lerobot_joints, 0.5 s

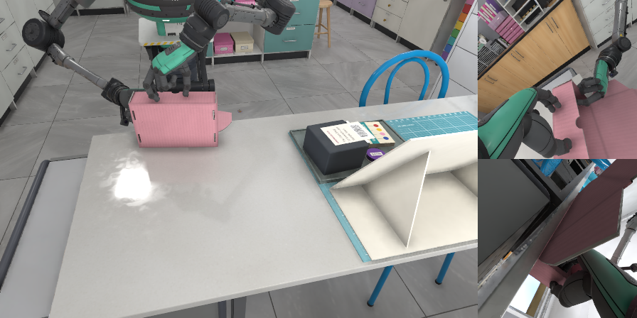R joints 20 53 -50 112 -100 -27 48, 535 -133 819, 99 -9 12, 9 100 1, 10, tips 16 39 121, 24 65 125, 6 65 125, -10 42 57, -22 41 52. L joints 81 20 -61 77 89 -74 -35, 562 -34 905, 0 -3 -100, -11 99 -3, 58, tips 15 -10 124, 24 -83 125, 6 -83 125, -10 -40 66, -21 -39 60. Torso joints 190. Base. Camera 1272 -9 1284, -74 16 -65, 20 98 2
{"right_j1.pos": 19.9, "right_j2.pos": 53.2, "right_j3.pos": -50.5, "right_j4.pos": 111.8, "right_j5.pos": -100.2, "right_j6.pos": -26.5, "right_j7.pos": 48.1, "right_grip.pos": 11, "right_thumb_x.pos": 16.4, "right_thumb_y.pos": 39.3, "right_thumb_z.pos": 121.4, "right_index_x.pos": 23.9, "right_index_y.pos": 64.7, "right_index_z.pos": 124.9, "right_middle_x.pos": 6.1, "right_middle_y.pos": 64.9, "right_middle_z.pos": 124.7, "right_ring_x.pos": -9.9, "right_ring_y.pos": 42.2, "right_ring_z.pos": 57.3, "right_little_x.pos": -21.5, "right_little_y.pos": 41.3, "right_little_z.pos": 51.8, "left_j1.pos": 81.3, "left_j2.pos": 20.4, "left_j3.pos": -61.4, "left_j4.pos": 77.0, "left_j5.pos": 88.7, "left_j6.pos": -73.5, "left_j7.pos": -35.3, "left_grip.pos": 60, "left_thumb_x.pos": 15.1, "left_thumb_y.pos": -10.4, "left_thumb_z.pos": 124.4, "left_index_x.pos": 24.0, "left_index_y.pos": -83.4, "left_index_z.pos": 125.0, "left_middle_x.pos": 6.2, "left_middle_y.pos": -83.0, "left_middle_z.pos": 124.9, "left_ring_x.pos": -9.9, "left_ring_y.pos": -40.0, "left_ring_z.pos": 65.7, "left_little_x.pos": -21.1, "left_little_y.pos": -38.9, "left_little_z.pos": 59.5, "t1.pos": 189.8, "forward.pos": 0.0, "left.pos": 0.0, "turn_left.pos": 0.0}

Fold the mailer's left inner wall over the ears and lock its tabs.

{"right_j1.pos": 42.3, "right_j2.pos": 63.5, "right_j3.pos": -71.4, "right_j4.pos": 103.7, "right_j5.pos": -136.3, "right_j6.pos": -33.6, "right_j7.pos": 97.2, "right_grip.pos": 0, "right_thumb_x.pos": 20.8, "right_thumb_y.pos": 74.4, "right_thumb_z.pos": 101.1, "right_index_x.pos": 19.7, "right_index_y.pos": 39.9, "right_index_z.pos": 116.2, "right_middle_x.pos": 5.1, "right_middle_y.pos": 41.9, "right_middle_z.pos": 114.7, "right_ring_x.pos": -9.9, "right_ring_y.pos": 43.2, "right_ring_z.pos": 56.3, "right_little_x.pos": -21.5, "right_little_y.pos": 42.2, "right_little_z.pos": 50.7, "left_j1.pos": 79.6, "left_j2.pos": 20.8, "left_j3.pos": -61.4, "left_j4.pos": 76.9, "left_j5.pos": 88.9, "left_j6.pos": -71.9, "left_j7.pos": -36.5, "left_grip.pos": 44, "left_thumb_x.pos": 17.9, "left_thumb_y.pos": -16.2, "left_thumb_z.pos": 124.9, "left_index_x.pos": 24.0, "left_index_y.pos": -83.6, "left_index_z.pos": 125.0, "left_middle_x.pos": 6.2, "left_middle_y.pos": -83.0, "left_middle_z.pos": 124.8, "left_ring_x.pos": -10.0, "left_ring_y.pos": -40.1, "left_ring_z.pos": 65.3, "left_little_x.pos": -21.6, "left_little_y.pos": -39.0, "left_little_z.pos": 59.9, "t1.pos": 189.2, "forward.pos": 0.0, "left.pos": 0.1, "turn_left.pos": 0.0}
